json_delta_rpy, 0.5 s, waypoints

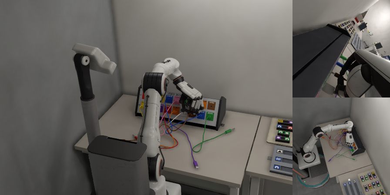R 624 -27 85, -29 2 -96, 2 -100 -3, 0, tips 24 51 155, 26 80 157, 9 65 88, -15 61 80, -32 60 72. Base. Camera -1006 -510 1178, 79 36 -50, 38 -92 -7

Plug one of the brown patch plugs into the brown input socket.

{"arm": {"position": {"x": -2.9, "y": 0.2, "z": 0.7}, "rotation": {"roll": 0.0, "pitch": -0.2, "yaw": 0.1}, "grip": 0.08, "thumb": {"thumb_x": 0.0, "thumb_y": -6.8, "thumb_z": 0.0}, "index": {"index_x": -1.2, "index_y": 9.6, "index_z": -0.1}, "middle": {"middle_x": 0.0, "middle_y": -2.7, "middle_z": 9.9}, "ring": {"ring_x": 0.0, "ring_y": -0.7, "ring_z": 5.7}, "little": {"little_x": 0.7, "little_y": -1.7, "little_z": 4.0}}, "base": {"forward": 0.1, "left": 0.1, "turn_left": 0.0}}
